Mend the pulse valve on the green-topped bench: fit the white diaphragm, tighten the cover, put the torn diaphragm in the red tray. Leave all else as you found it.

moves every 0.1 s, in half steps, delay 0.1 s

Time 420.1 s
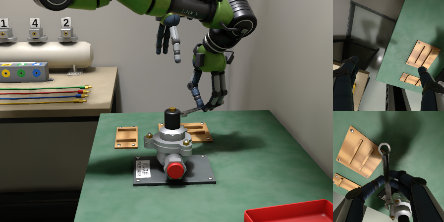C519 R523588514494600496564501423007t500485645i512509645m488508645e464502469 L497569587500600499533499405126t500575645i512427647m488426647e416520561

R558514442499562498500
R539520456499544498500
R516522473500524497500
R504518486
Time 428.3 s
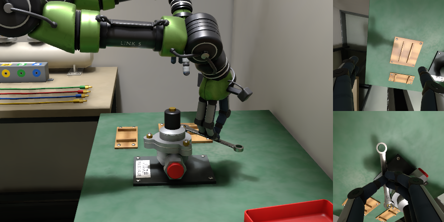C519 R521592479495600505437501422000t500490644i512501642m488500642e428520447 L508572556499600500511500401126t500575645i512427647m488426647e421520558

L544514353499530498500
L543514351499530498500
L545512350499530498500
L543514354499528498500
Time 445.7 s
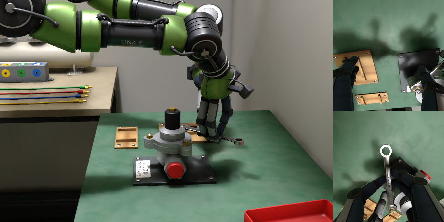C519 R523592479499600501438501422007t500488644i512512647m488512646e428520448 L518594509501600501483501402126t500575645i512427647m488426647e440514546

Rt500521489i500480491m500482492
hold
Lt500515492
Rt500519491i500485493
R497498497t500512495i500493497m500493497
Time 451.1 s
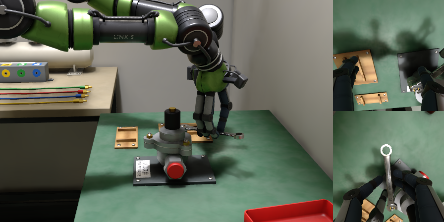C519 R522590480507600494438500422019t500481646i512517646m488518646e424520448 L518594508501600501483501401126t500575645i512427647m488426647e440514545

Rt500505500i500496500m500495500
Rt500505500i500496500m500495500
Ri500496500m500495500
R496498498t500502499i500499499m500498499 Lt500513494
Rt500506497i500496498m500496498
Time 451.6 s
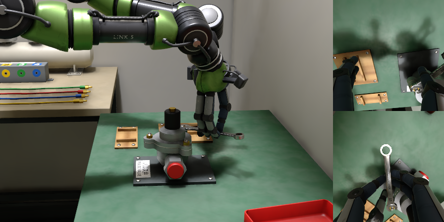C519 R522590480507600494438500422010t500486646i512514647m488513647e424520448 L518594508501600501483501401126t500575645i512427647m488426647e440514545

Rt500510495i500493497m500493496
Rt500511495i500492497m500492496
Rm500491497
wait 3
Rt500515493i500488495m500487494 Lt500511494
Rt500518491i500485494m500485493 Lt500511493
Rm500484493
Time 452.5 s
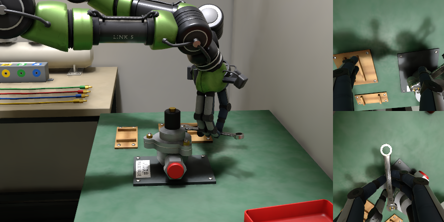C519 R522590480507600494438500422008t500488645i512513646m488513646e424520448 L518594508501600501483501401126t500576646i512427647m488426647e440514546

Rt500518491 Lt500511493
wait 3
Rt500509496i500493497m500492497
Rt500499500i500499500m500499500
Rt500499500i500502500m500502500
Rt500498500i500503500m500503500
Lt500513494
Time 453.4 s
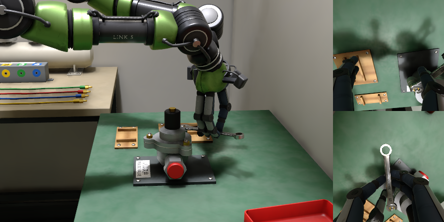C519 R522590480507600494438500422012t500485645i512515646m488515646e424520448 L518594508501600501483501401126t500574645i512427647m488426647e440514545

hold
Rt500499500
hold
Rm500501500
R497500497t500499500
Rt500498500i500501500
Rm500501500 Lt500512494
hold
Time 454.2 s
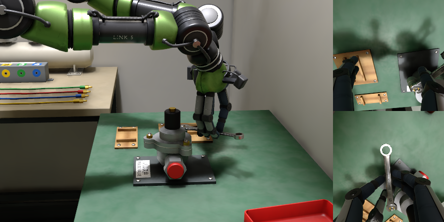C519 R522590480507600494438500422016t500483645i512516646m488516646e424520448 L518594508501600501483501401126t500575645i512427647m488426647e440514545

Rt500504500i500496500m500495500
Rm500495500
hold
Ri500496500m500499500
Rt500502499i500499499m500498499
Rt500506498i500496499m500495498
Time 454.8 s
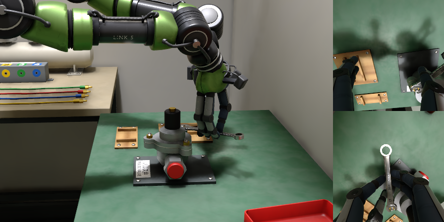C519 R522590480507600494438500422009t500487645i512513646m488513646e424520448 L518594508501600501483501401126t500575645i512427647m488426647e440514545

Rt500510496i500493497m500492497
Rm500492497 Lt500511494
Ri500492497m500491497
hold
hold
hold
Rt500514494i500489496m500488495 Lt500512494
Rt500518491i500486494m500485493
hold
Ri500486494
hold
hold
hold
Rt500523488i500481491m500480491
Rt500524487i500480491m500479490
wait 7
L492496497
L496496501
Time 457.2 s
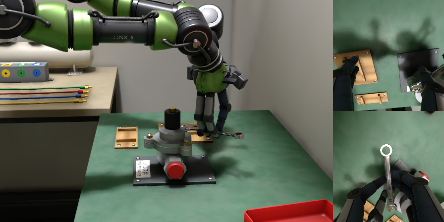C519 R522590480507600494438500422007t500488644i512512646m488512646e424520448 L518594508501600501483501401126t500575645i512427647m488426647e440514546

L498496504
L502496506
L505494509t500508496
L509494513t500506497
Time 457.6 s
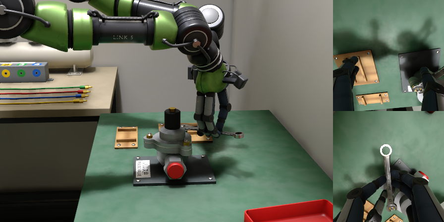C519 R522590480507600494438500422007t500488644i512512646m488512646e424520448 L519594510500600501482501402126t500581643i512427647m488426647e441513546

R497502500501500502500 L508490530t500503499
R499504498504498505500 L506486550t500499500
R500504500505498506500 L500480577t500493504
R500504500505496506500 L492474594t500491504
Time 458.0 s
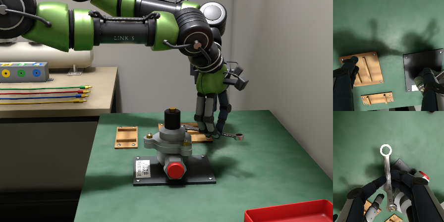C519 R522591480505600496438500421007t500488644i512512646m488512646e425520448 L520592517500600500481500402126t500582642i512427647m488426647e441514548

R500504500505496506500 L484468607500496500500
R500504500505496506500 L476464613500488500500
R501504502505496509500 L466460617501480502500
R501506502504496507500 L459458618501474502500
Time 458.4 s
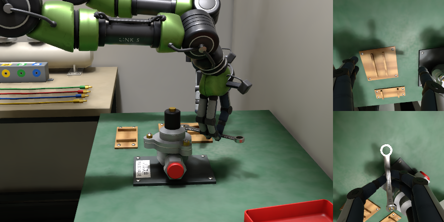C519 R523592480501600499440500420007t500488644i512512646m488512646e428520448 L517587536501600500486500401126t500575645i512427647m488426647e433517554

R500502500504498505500 L454456617501470502500
R497500500 L452458619500468500500
R497498500 L451456620500468500500
L451456620503468500500
